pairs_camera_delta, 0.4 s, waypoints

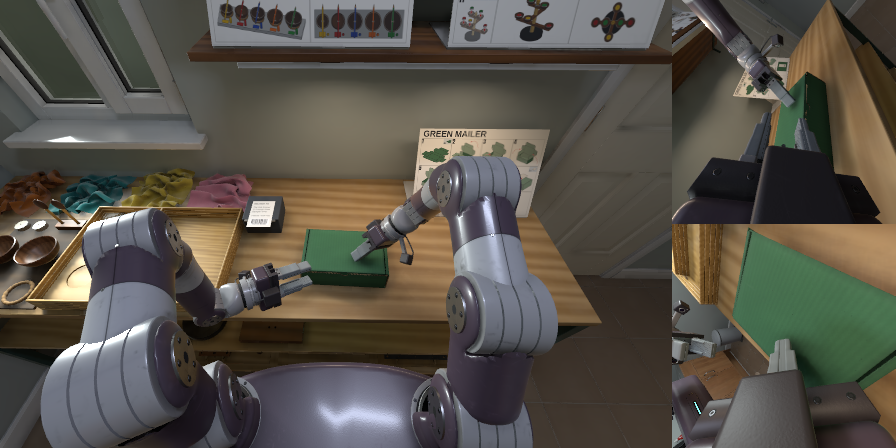R 60 89 777, -63 56 53, 63 -3 78, 0. L -76 124 678, 88 -24 42, 0 87 49, 36. Base. Head 0 50. Camera 749, 0 -64 -77

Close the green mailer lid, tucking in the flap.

R: position x=+0 y=+5 z=+5 rotation rx=+0.2 ry=+0.1 rz=+0.2 | L: position x=+0 y=+0 z=+0 rotation rx=+0.0 ry=-0.1 rz=-0.1 | base forward=+0 left=+0 turn_left=+0.0
